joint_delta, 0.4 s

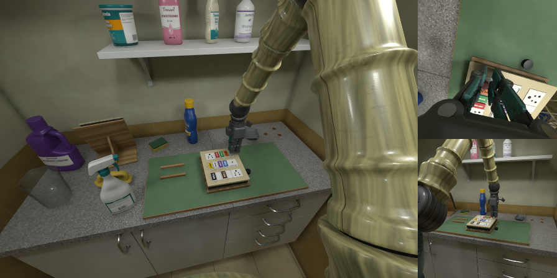R joints 140 9 -4 106 -6 -34 90, 721 -317 97, -1 2 -100, -100 6 1, 15. Torso joints 666. Base. Head -15 38. Camera 134 -23 657, 76 -21 -61, -27 -96 0

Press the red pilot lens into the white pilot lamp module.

R492501499500501509498493 T501 B500500500
